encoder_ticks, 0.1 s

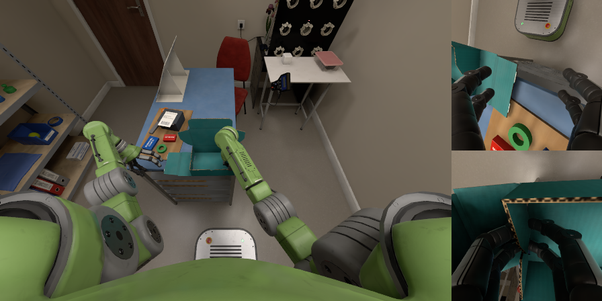R joints -27 -14 69 43 30 -119 -24, 486 -37 859, 10 -14 -98, 1 99 -14, 0, tips 18 -5 146, 18 8 145, -18 5 145, -18 -9 146. L joints 37 10 67 11 86 -156 -47, 436 373 901, -19 -52 -83, -22 85 -48, 100, tips 19 58 146, 18 -58 147, -18 -58 147, -18 58 147. Torso joints 742. Base. Head 0 57. Camera 102 3 1575, 54 0 -84, 0 -100 0
1739,1890,2838,2533,2394,694,1780,0,18,-5,146,18,8,145,-18,5,145,-18,-9,146,2472,2156,2813,2177,3029,278,1515,100,19,58,146,18,-58,147,-18,-58,147,-18,58,147,742,0,0,2048,2049,2699

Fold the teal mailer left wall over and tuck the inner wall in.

1738,1888,2830,2535,2387,706,1776,0,18,5,141,18,-4,140,-18,-9,138,-18,7,139,2541,2136,2757,2226,3067,311,1422,100,19,59,146,18,-58,147,-18,-58,147,-18,58,147,741,0,0,2048,2049,2699
